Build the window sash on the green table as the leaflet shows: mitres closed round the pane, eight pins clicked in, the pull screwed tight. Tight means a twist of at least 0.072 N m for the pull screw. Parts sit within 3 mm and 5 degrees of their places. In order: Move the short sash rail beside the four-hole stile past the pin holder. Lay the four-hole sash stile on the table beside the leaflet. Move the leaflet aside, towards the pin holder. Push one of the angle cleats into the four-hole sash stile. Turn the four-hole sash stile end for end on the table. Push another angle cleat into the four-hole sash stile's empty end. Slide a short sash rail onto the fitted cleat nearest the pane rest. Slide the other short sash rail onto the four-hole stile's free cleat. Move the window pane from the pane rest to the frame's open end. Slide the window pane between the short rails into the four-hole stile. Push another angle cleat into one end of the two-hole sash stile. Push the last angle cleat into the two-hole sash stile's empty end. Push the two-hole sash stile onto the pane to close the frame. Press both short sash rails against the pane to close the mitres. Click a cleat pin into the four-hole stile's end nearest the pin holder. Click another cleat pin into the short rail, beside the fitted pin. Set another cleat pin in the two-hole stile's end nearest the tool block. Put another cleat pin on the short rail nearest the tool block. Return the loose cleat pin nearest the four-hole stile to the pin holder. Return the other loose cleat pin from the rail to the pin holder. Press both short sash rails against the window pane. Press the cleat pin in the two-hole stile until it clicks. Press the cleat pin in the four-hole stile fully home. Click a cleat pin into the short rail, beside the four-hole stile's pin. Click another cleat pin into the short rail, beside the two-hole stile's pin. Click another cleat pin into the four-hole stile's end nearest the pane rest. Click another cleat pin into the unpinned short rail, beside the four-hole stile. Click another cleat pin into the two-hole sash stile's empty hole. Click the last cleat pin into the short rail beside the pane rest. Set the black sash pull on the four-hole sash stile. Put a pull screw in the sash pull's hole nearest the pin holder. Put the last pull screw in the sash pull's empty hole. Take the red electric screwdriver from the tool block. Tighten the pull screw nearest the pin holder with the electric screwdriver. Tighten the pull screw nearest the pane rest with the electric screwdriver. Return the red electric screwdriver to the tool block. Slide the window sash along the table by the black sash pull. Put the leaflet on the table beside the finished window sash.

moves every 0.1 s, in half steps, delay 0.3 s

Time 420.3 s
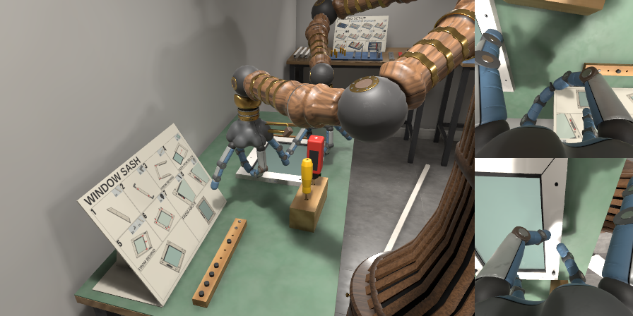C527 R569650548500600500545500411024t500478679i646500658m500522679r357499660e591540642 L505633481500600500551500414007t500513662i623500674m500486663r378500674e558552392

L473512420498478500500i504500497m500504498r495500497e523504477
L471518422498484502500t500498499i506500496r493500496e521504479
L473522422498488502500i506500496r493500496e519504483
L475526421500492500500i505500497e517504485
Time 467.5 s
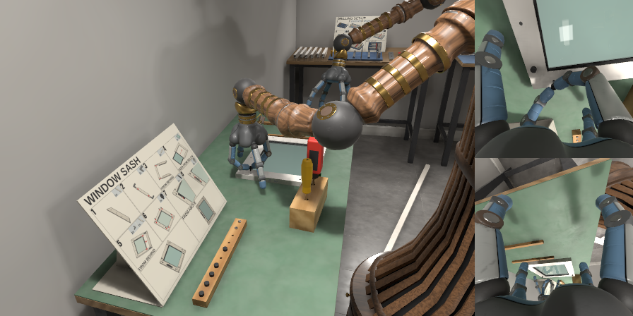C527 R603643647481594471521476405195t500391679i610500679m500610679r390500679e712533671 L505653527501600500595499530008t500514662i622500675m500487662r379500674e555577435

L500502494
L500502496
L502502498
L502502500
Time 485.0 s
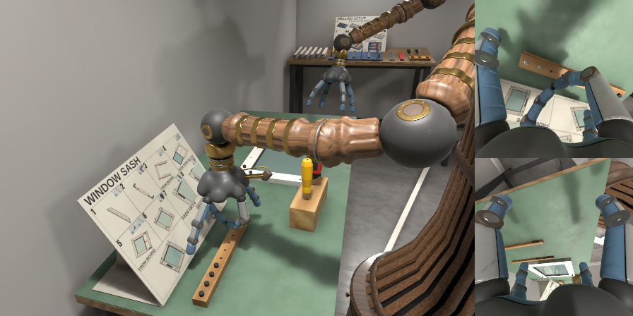C527 R603642647481594472521476405195t500391679i610500679m500610679r390500679e712533671 L488647444500600500574500433007t500513662i624500673m500486662r374500672e571559381

L542496592e480516537
L546498591e482516537
L552498587e484516537
L557498583e486518537
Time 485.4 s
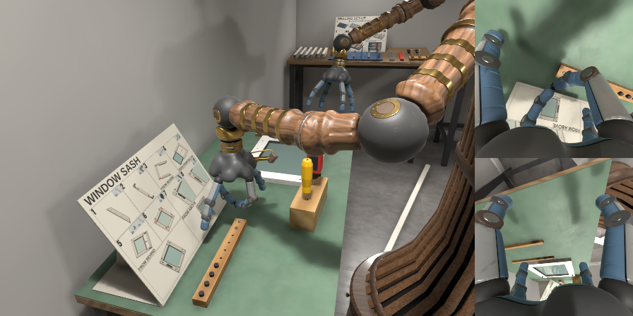C527 R603642647481594471521476405195t500391679i610500679m500610679r390500679e712533671 L494646466500600499574500433007t500513662i622500674m500486662r379500674e565561389

L561498580e488518537
L561498580e488520539
L561498580e487520545
L561498580502502498500e485518547
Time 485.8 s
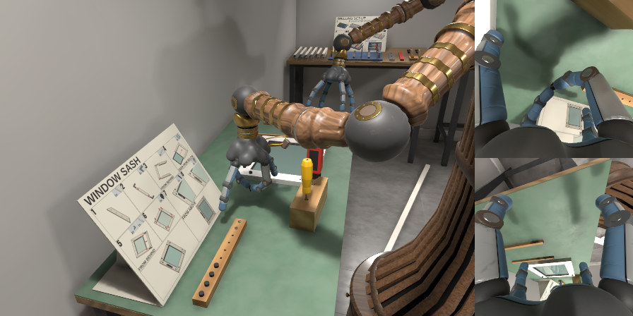C527 R603643647481594471521476405195t500391679i610500679m500610679r390500679e712533671 L506646486499600499574500433007t500513662i622500674m500486662r379500674e562565397

L563498578502504498500e485516549
L567498576502510500500e485514549
L574498563502528500500
L579498547500546500500
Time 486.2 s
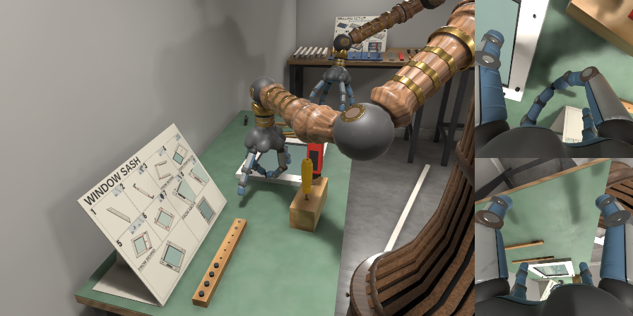C527 R603643647481594471521476405195t500391679i610500679m500610679r390500679e712533671 L519646504500600500574500432007t500513662i622500674m500486662r379500674e559569406

L569498520500564500500
L558498490502576500500e483464487
L547500475502576498500
L538502470500568498500
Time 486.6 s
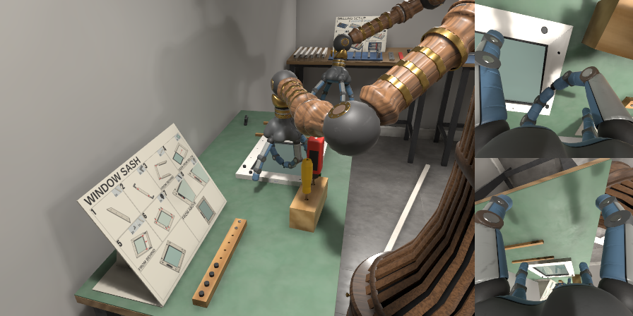C527 R603642647481594471521476405195t500391679i610500679m500610679r390500679e712533671 L536646517499600500553500415007t500513662i622500674m500486662r379500674e556571414

L529510476500550498500
L517516485500530498500
L507510492500514498500
hold
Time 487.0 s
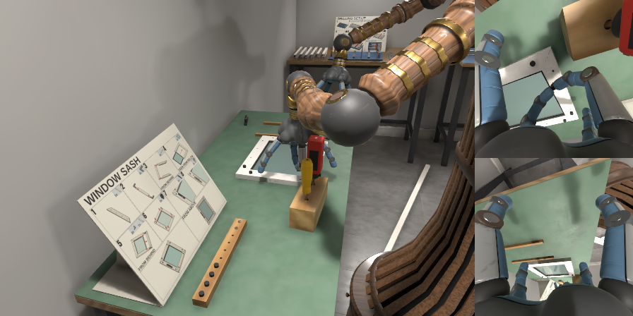C527 R603642647481594471521476405195t500391679i610500679m500610679r390500679e712533671 L545646513499600500501500400007t500513662i622500674m500486662r379500674e553563410

hold
L506514496498498500500
L507528492496500502500
L508526494
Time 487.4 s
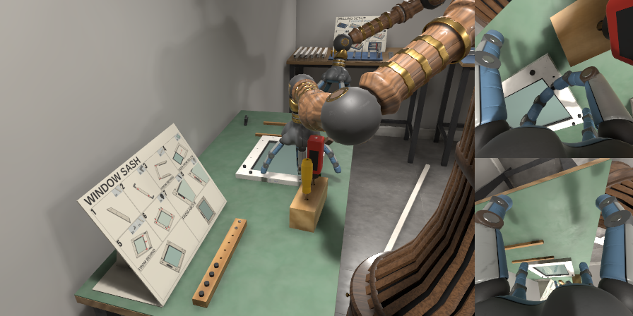C527 R603643647481594471521476405195t500391679i610500679m500610679r390500679e712533671 L547648512500600500491500400007t500513662i622500674m500486662r379500674e553562408

L504518496498500500500
hold
L504504498
hold
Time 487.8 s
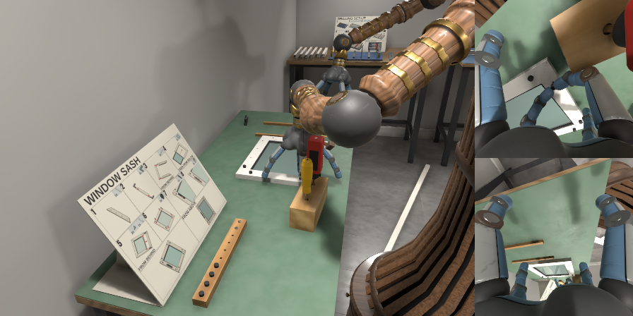C527 R603642647481594471521476405195t500391679i610500679m500610679r390500679e712533671 L547653511500600498491498400007t500513662i622500674m500486662r379500674e554563409

hold
L500494500502502502500
L496488502504506502500
L496490502
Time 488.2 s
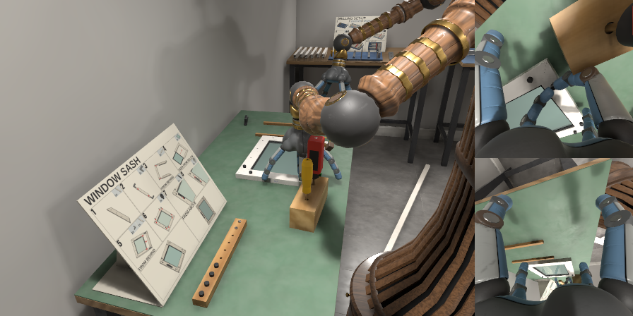C527 R603642647481594471521476405195t500391679i610500679m500610679r390500679e712533671 L547654511500600497491497400007t500513662i622500674m500486662r379500674e554564410

Lm500502499r499500499
L500498498i501500499r498500499
Li502500499m500503498
hold
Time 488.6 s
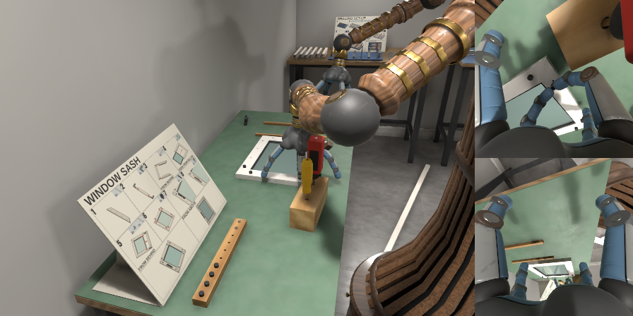C527 R603642647481594471521476405195t500391679i610500679m500610679r390500679e712533671 L547653511500600499488499401007t500513662i622500674m500486662r379500674e553563410

hold
L500502498502500500500t500497498i499500500
L500506498504500500500i498500501r501500501
L500508500504500500500m500504498
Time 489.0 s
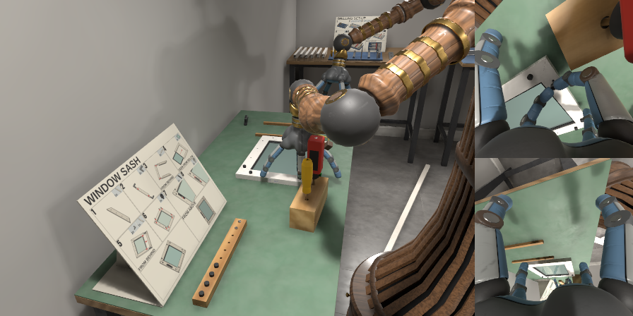C527 R603642647481594471521476405195t500391679i610500679m500610679r390500679e712533671 L547652511499600499489499401007t500513662i624500673m500486662r377500673e553563410

L500508500504500500500i499500501r502500501
hold
hold
hold
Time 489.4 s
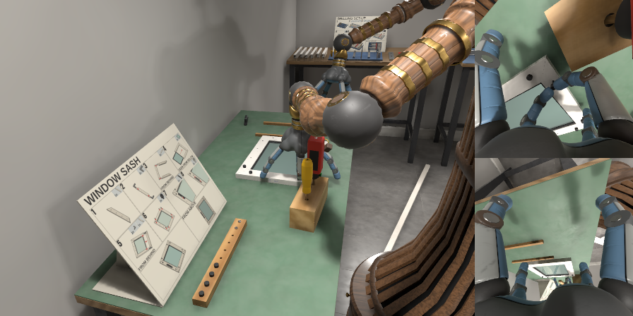C527 R603642647481594471521476405195t500391679i610500679m500610679r390500679e712533671 L546654512500600501488501401007t500513662i622500674m500486662r377500674e554564409

L502500496
L504502496
hold
L502504498
hold
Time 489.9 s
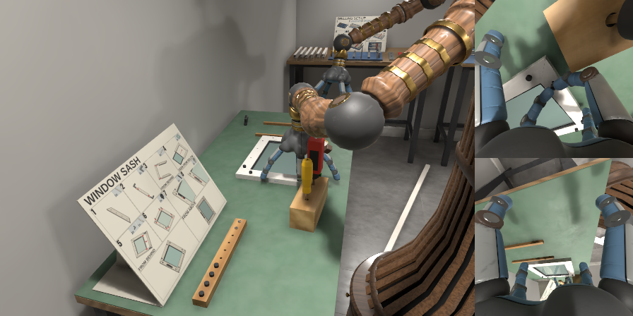C527 R603642647481594471521476405195t500391679i610500679m500610679r390500679e712533671 L546655512500600502488502401007t500513662i622500674m500486663r379500674e555564408

L502502498
L502502498
L502504498
hold
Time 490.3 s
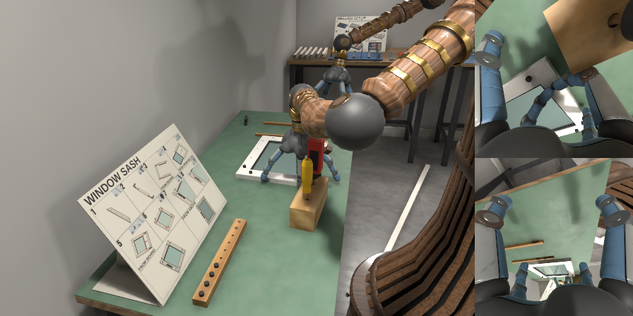C527 R603642647481594471521476405195t500391679i610500679m500610679r390500679e712533671 L546655512500600502488502401006t500512662i622500674m500486662r379500674e555565408

L502504498
hold
hold
hold
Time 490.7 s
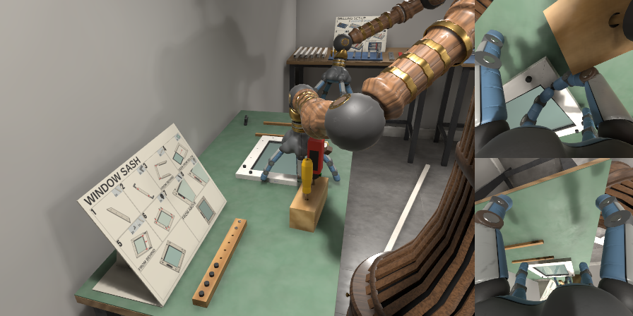C527 R603642647481594471521476405195t500391679i610500679m500610679r390500679e712533671 L546656512500600502488502401006t500512661i622500674m500486662r379500674e555565408

L502504498t500496498m500507495
L502508498t500494496i498500501m500511492r501500500
L502510498i497500501r503500501
L502510498i496500502r504500502
Li496500502
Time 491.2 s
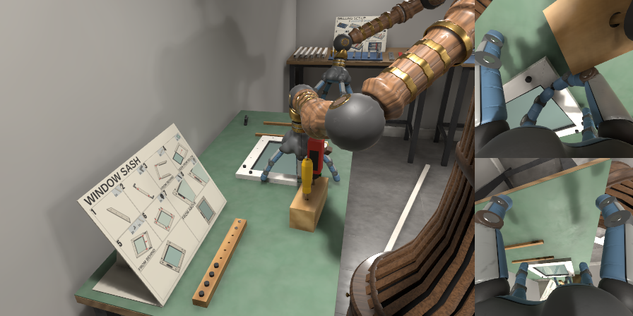C527 R603642647481594471521476405195t500391679i610500679m500610679r390500679e712533671 L546656512500600502489502401006t500512661i622500674m500487662r379500674e555565408

hold
hold
Lt500497498m500505497
Lt500499500i501500499m500501500r499500500
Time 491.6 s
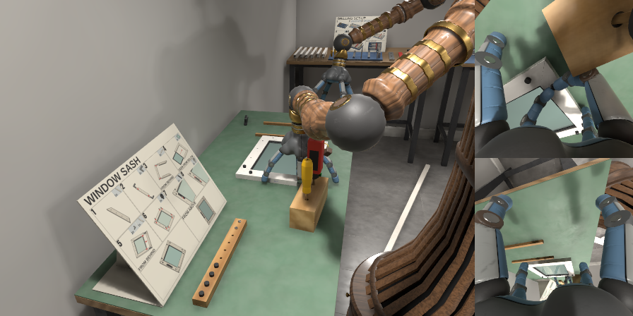C527 R603642647481594471521476405195t500391679i610500679m500610679r390500679e712533671 L546657512500600502489502401006t500512661i618500676m500487661r382500676e555565408

Lt500501500m500499500
Lt500502500m500498500
Lt500503500i501500500m500498500
Lt500503500m500497500
Lt500503500m500496500
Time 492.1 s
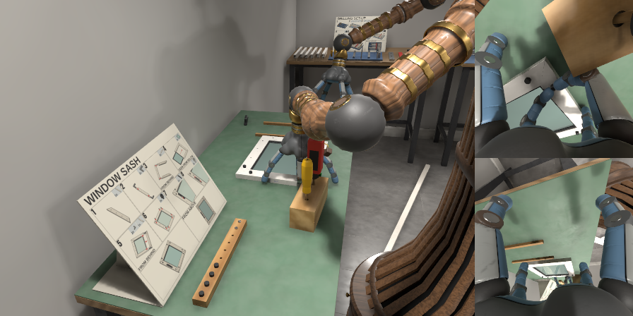C527 R603643647481594471521476405195t500391679i610500679m500610679r390500679e712533671 L546657512500600502488502401008t500513661i617500676m500486661r382500676e555565408

Lt500503500i503500498m500498500r497500498
L502492498t500502501i506500497m500499501r494500496
L502482498498500500500i515500492m500499501r485500491
L502474500e486482507
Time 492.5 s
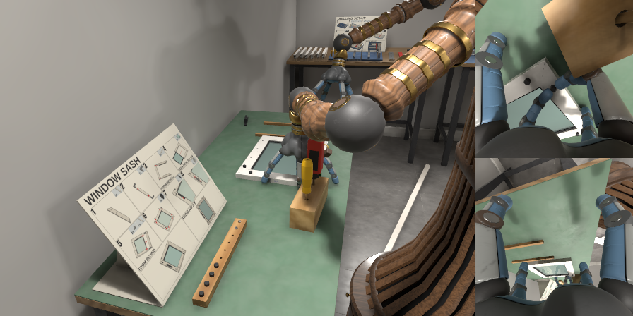C527 R603642647481594471521476405195t500391679i610500679m500610679r390500679e712533671 L546658512500600502488502401015t500517661i618500676m500482661r382500676e556566409

L502474502498500500500i510500493r489500493
L500480500t500501501i509500493m500499501r490500493
L500490498i510500492r490500492
Li509500493r491500493
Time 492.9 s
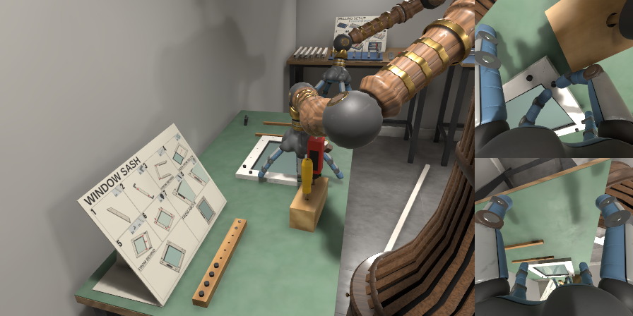C527 R603642647481594471521476405195t500391679i610500679m500610679r390500679e712533671 L547654512500600501488501401018t500518662i632500669m500481662r368500668e554564409

Li506500495r494500495
Li504500497r496500497
L502500506
L505502520
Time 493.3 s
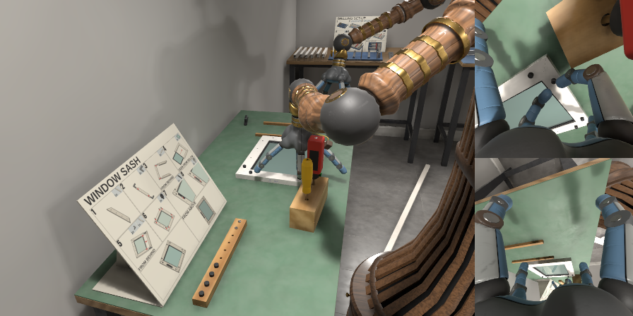C527 R603642647481594471521476405195t500391679i610500679m500610679r390500679e712533671 L546652512500600500488500401019t500519663i643500660m500481662r357500660e553562409

L506506524
L503514514
L502516504
L502514498
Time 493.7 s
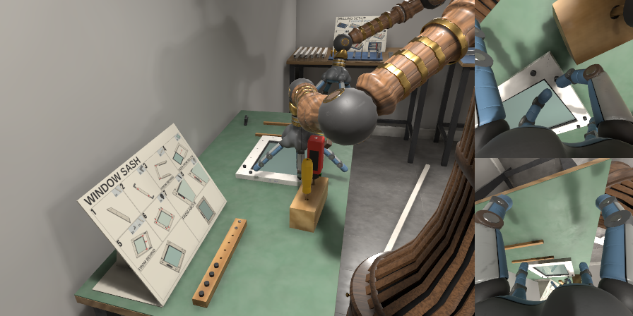C527 R603642647481594471521476405195t500391679i610500679m500610679r390500679e712533671 L547652515500600500488500401019t500519663i646500658m500481662r354500658e553563412

L502514496t500501501
L502518496
L502520498t500504504
L502522498t500505506
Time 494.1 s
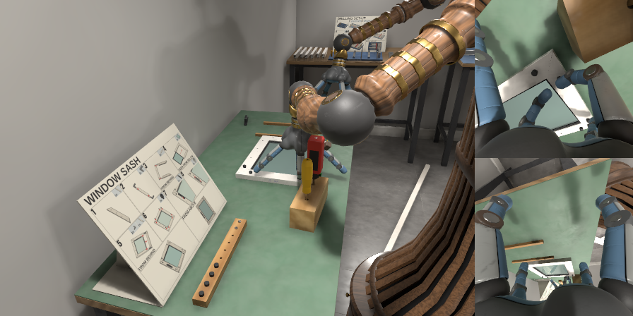C527 R603642647481594471521476405195t500391679i610500679m500610679r390500679e712533671 L547655516500600500488500401017t500517660i646500658m500481662r354500658e553565414

L502518498t500506507
Lt500507508
L502510500t500508509
L502502502t500509510
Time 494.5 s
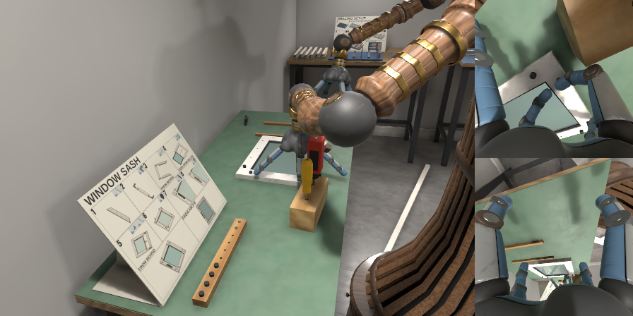C527 R603642647481594471521476405195t500391679i610500679m500610679r390500679e712533671 L547657516500600499489499401016t500516657i646500658m500481662r354500658e553566414

L502492500t500509511
L502482494t500508510
L499480482t500507507
L498486470
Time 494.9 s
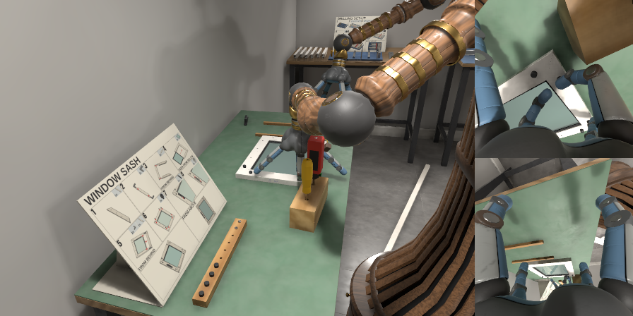C527 R603643647481594471521476405195t500391679i610500679m500610679r390500679e711533671 L547656516500600499488499401018t500518661i646500658m500481662r354500658e553566415

L500490474t500497496
L501494486t500495494
Lt500495494
hold
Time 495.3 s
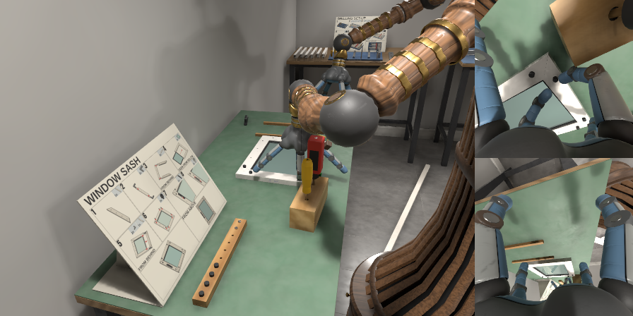C527 R603642647481594471521476405195t500391679i610500679m500610679r390500679e712533671 L546653513500600500489500401025t500526669i646500658m500481662r354500658e553564411

hold
Lt500499500
hold
L502506498
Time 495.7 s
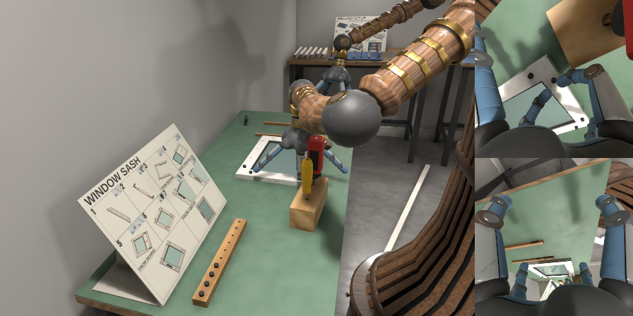C527 R603643647481594471521476405195t500391679i610500679m500610679r390500679e712533671 L546652512500600500488500401020t500520663i646500658m500481662r354500658e554563409

L502516498
L504520498
L504520498e498504506
L502514498
hold
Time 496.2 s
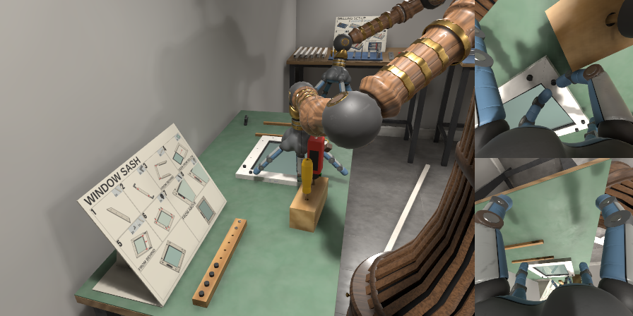C527 R603642647481594471521476405195t500391679i610500679m500610679r390500679e712533671 L546655512500600500488500401019t500520663i646500658m500481662r354500658e554564410

L502500498
L502500498500500500500
hold
Lt500495500m500504501
hold
Lt500495500m500505500
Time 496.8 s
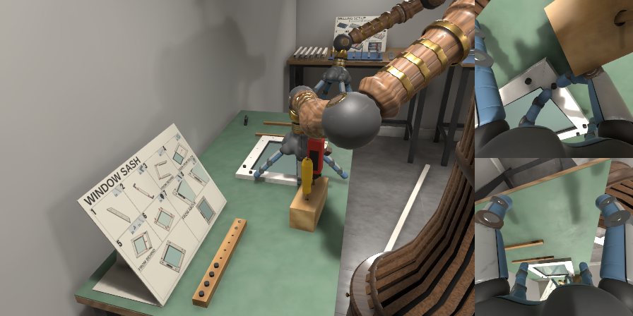C527 R603642647481594471521476405195t500391679i610500679m500610679r390500679e712533671 L547657512500600500488500401019t500520663i646500658m500481662r354500658e554565410

Lt500495500m500505500
Lt500499500m500505500
Lt500499499m500501499
Lt500499498i499500501m500502498r503500502
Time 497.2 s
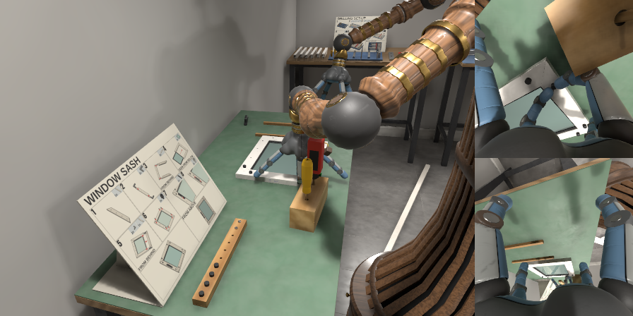C527 R603642647481594471521476405195t500391679i610500679m500610679r390500679e712533671 L547657512500600500488500401010t500514663i646500658m500485663r354500658e554565410

Lt500498498i497500502r504500504
L502498498i496500503r506500505
L502492498i497500503r505500504
L502488498i495500504
L502484498r503500502
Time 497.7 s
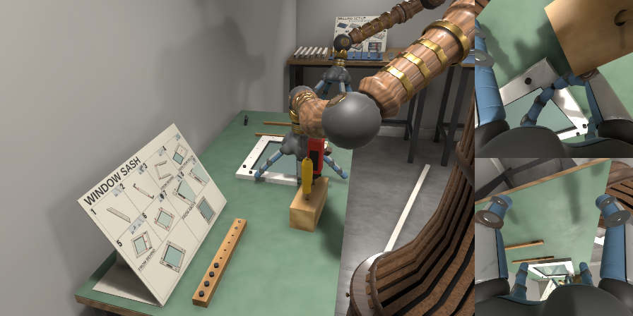C527 R603643647481594471521476405195t500391679i610500679m500610679r390500679e712533671 L547657512500600500488500401008t500514663i644500659m500487663r357500660e554565410

L502476498t500499500i497500502
L500466498i498500501
L500470498i499500501
Lt500496501i509500493m500504501r491500493
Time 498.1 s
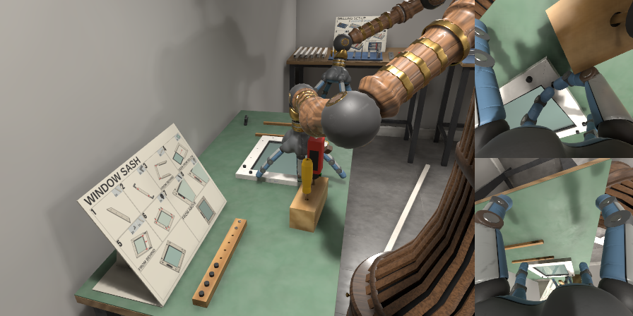C527 R603642647481594471521476405195t500391679i610500679m500610679r390500679e712533671 L547655512500600500488500401005t500513662i639500664m500488662r362500664e554564410

Li509500493
Lt500496501m500504501
Lt500499499m500502499r498500498
L502498498t500498499i498500501m500503498r502500501
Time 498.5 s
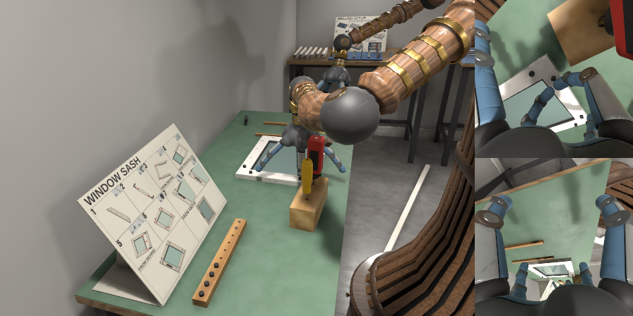C527 R603642647481594471521476405195t500391679i610500679m500610679r390500679e712533671 L547650512500600500488500401003t500511662i639500663m500489662r361500663e553562409

Li497500503r503500503
Lt500498499i496500503r506500505
L500498498500498500500i495500504r506500505
L496490502500488500500t500501499i497500502m500500499r503500502
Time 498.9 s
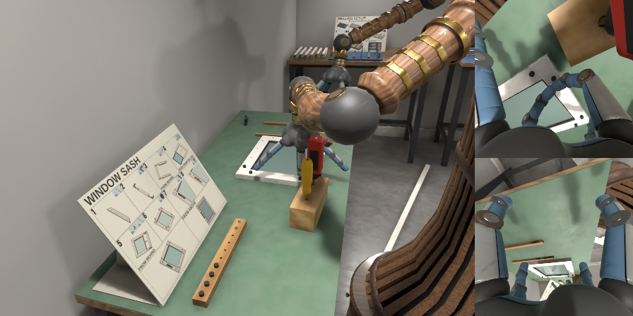C527 R603642647481594471521476405195t500391679i610500679m500610679r390500679e712533671 L547650512500600500488500401000t500508663i644500659m500492663r356500659e553562409

L488484507500472500500t500507500i502500498m500493500r497500497
L477486513500452500500t500512500i506500495m500489500r493500494
L467494516500434500500i506500495m500489500
L457498513500424502500t500506500r496500497e513536519
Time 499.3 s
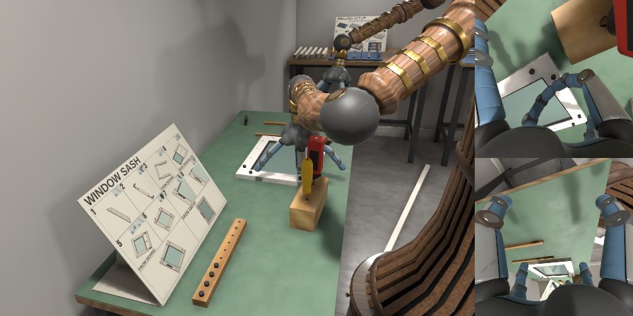C527 R603642647481594471521476405195t500391679i610500679m500610679r390500679e712533671 L546649513500600500495500400000t500509663i640500663m500491663r361500663e553562410

L448500503500420502500e515532515
L436500478500424502500e520526499
L425500453502432502500e521518481
L421500427502454502500e520504463
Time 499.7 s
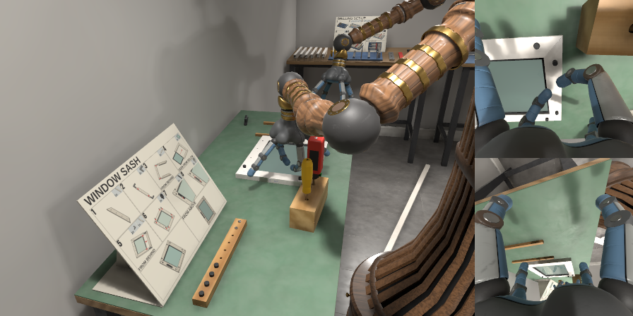C527 R603643647481594471521476405195t500391679i610500679m500610679r390500679e712533671 L537647516500600500546500411021t500520663i646500658m500480662r354500657e555569413

L424500407500478502500e517490451
L429500398e517480447
L431502396e515478449
L431500396500500500500e513476453
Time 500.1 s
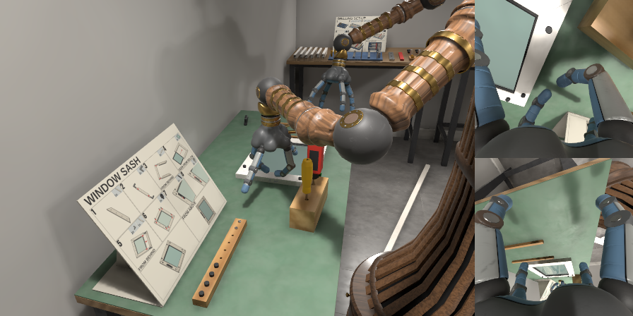C527 R603642647481594471521476405195t500391679i610500679m500610679r390500679e712533671 L521648504500600500579500439022t500521663i646500658m500479663r354500657e560573409

L433500396e511478459
L435500396e510478463
L435500394e510478467
L441500392e510480469
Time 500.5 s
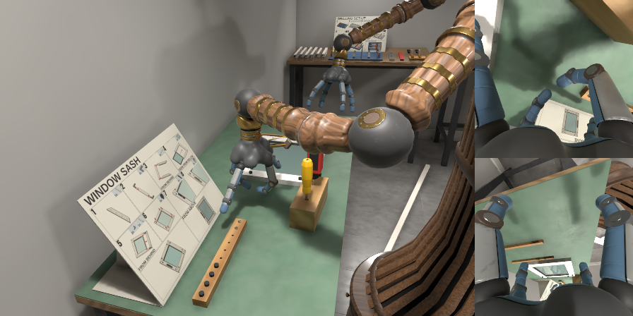C527 R603642647481594471521476405195t500391679i610500679m500610679r390500679e712533671 L505648481500600500580500440022t500521663i646500658m500479663r354500657e564568397

L449500387e512480469
L457500385e516482467
L465500382e518484467
L472500379e522486467
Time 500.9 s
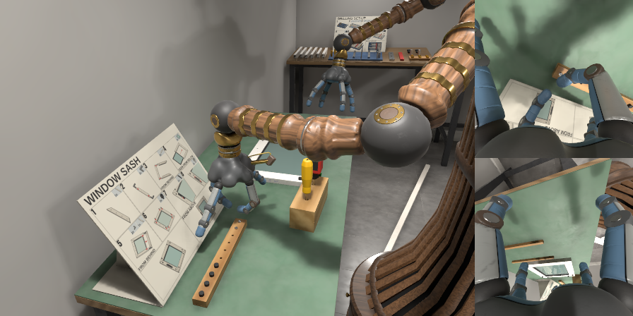C527 R603643647481594471521476405195t500391679i610500679m500610679r390500679e712533671 L491649458501600500580500440022t500521663i646500658m500479663r354500657e567563389

L480500379e524486466
L487508389e522490473
L490518404e517498483
L494528442e508506498
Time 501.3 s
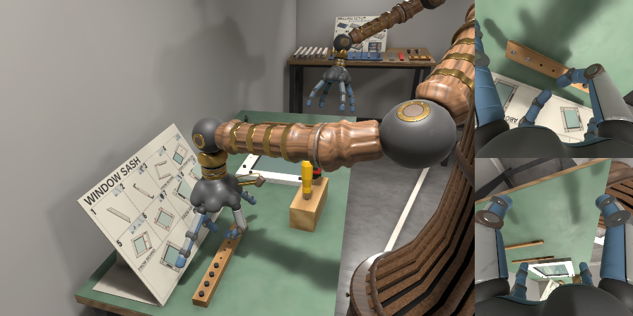C527 R603642647481594471521476405195t500391679i610500679m500610679r390500679e712533671 L483649431500600500580500440022t500521663i646500658m500479663r354500657e571560381

L499534478e501512508
L502532498
L502522502
L502510502
